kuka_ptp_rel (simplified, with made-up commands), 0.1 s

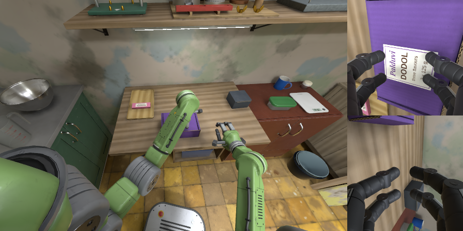R joints 3 -61 75 92 39 -53 -13, 528 -146 130, 86 26 -44, 42 13 90, 13, tips 18 -14 147, 18 14 147, -18 14 147, -18 -15 146. L joints -22 -9 70 57 30 -125 78, 567 64 100, 37 11 -92, -88 -26 -38, 55, tips 18 35 146, 18 -36 147, -18 -36 147, -18 35 146. Torso joints 706. Base. Camera 107 15 689, 63 13 -77, 20 -98 0

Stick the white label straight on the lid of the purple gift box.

R: GRIP(12.8)
L: GRIP(62.0)
